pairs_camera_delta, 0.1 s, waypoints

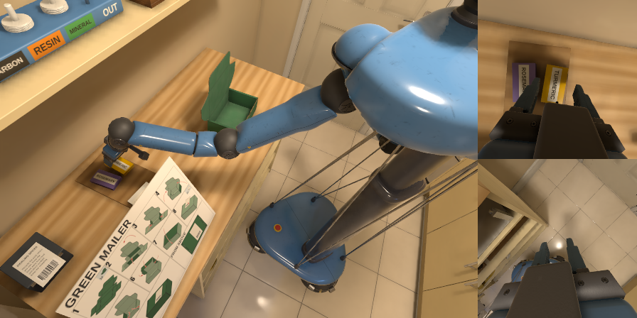R 525 -324 1379, -26 19 95, 89 -33 31, 36. L -447 -12 955, -46 32 83, 47 -70 53, 68. Base. Camera 889, 9 -57 -82

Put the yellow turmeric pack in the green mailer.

R: position x=+0 y=+0 z=-1 | L: position x=-1 y=+9 z=+12 rotation rx=+0.0 ry=-0.1 rz=+0.5 | base forward=+0 left=-1 turn_left=+0.0
